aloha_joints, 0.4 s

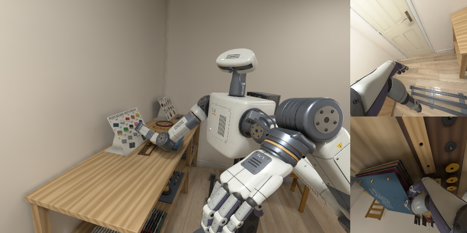R joints 43 8 74 71 88 100 108, 224 -595 61, -100 0 0, 0 -19 -98, 0, tips 15 40 123, 23 51 125, 6 51 124, -10 43 56, -22 42 51. L joints -3 67 46 123 77 -103 16, 388 464 333, 0 0 -100, -100 0 0, 96, tips 15 12 123, 21 -106 124, 4 -106 125, -13 -107 122, -28 -104 102. Torso joints 689. Base. Camera 592 676 590, -32 -91 -25, -95 32 5
[-0.045, 1.173, 0.806, 2.141, 1.351, -1.794, 0.272, 1.00, 0.015, 0.012, 0.123, 0.021, -0.106, 0.124, 0.004, -0.106, 0.125, -0.013, -0.107, 0.122, -0.028, -0.104, 0.102, 0.750, 0.138, 1.283, 1.243, 1.529, 1.750, 1.892, 0.00, 0.015, 0.040, 0.123, 0.023, 0.051, 0.125, 0.006, 0.051, 0.124, -0.010, 0.043, 0.056, -0.022, 0.042, 0.051, 0.689, 0.000, 0.000, 0.000]

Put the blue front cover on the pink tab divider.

[-0.045, 1.173, 0.807, 2.141, 1.351, -1.794, 0.272, 1.00, 0.015, 0.012, 0.123, 0.021, -0.106, 0.124, 0.004, -0.106, 0.125, -0.013, -0.107, 0.122, -0.028, -0.104, 0.102, 0.767, 0.134, 1.313, 1.288, 1.581, 1.727, 1.848, 0.00, 0.020, 0.073, 0.106, 0.018, 0.032, 0.115, 0.005, 0.035, 0.115, -0.010, 0.043, 0.056, -0.022, 0.042, 0.051, 0.689, 0.000, 0.000, 0.000]
